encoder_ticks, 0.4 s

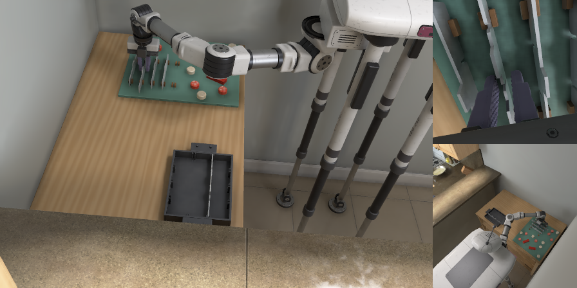R joints -30 98 95 79 81 86 43, 835 -93 38, 1 0 -100, -100 2 -1, 16. Torso joints 599. Base. Camera 602 1287 1140, -4 -68 -74, -100 -3 8
1703,3166,3133,2943,2970,3029,2539,16,599,0,0,2048

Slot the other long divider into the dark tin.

1703,3167,3132,2943,2969,3030,2539,0,599,0,0,2048
